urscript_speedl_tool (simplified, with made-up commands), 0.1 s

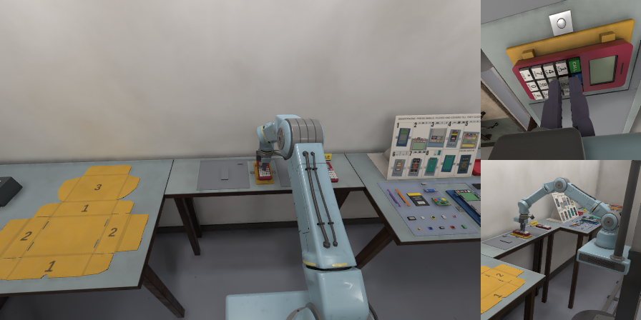R 114 683 683, 0 100 0, -4 0 100, 9. Camera 1536, 0 68 73, 100 0 0

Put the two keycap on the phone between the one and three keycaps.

speedl(in_tool([0.001, 0.001, 0.009, 0.00, 0.00, 0.00]), a=5)
rq_move(229)
